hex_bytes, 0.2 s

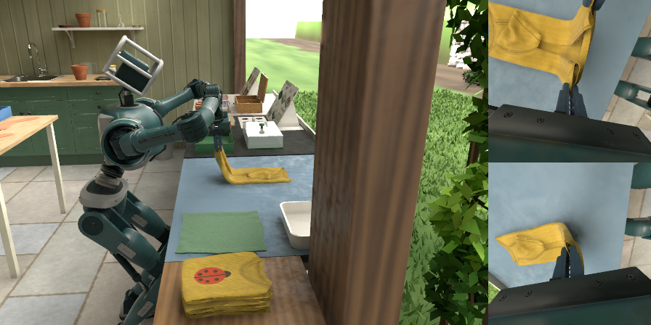R -108 491 1590, 7 99 15, -99 8 -7, 4. L -120 489 1729, 10 99 -12, -99 9 -10, 4. Base. Camera 1454, 0 33 94, 100 1 0

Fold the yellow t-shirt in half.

7E66E0771800800800FD581C6D9772800800800FAB800800800
